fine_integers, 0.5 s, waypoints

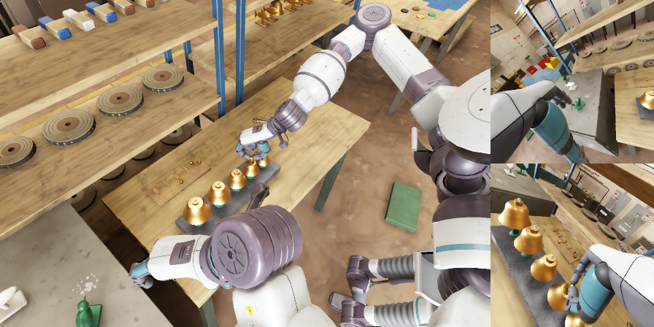R 652 -165 133, 0 0 -100, 100 9 0, 0, tips 24 42 133, 27 70 136, 9 56 78. L 593 398 437, 0 -1 -100, -97 -24 0, 119, tips 21 14 152, 30 -130 154, 6 -130 154. Base. Camera 445 544 992, 20 -61 -77, -94 -34 3
65203,-16452,13297,-21170,-23182,-45,0,2422,4223,13301,2731,6956,13576,889,5553,7832,59329,39836,43740,24745,-19298,110,11900,2148,1365,15190,2992,-12960,15360,582,-13012,15448,0,0,0

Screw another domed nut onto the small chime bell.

64772,-16499,13192,-29338,-11231,37,0,2550,5105,12896,2905,6169,13105,889,5555,7823,59254,39887,43661,24741,-19296,115,11900,2148,1365,15190,2991,-12960,15360,582,-13011,15449,35,3,0
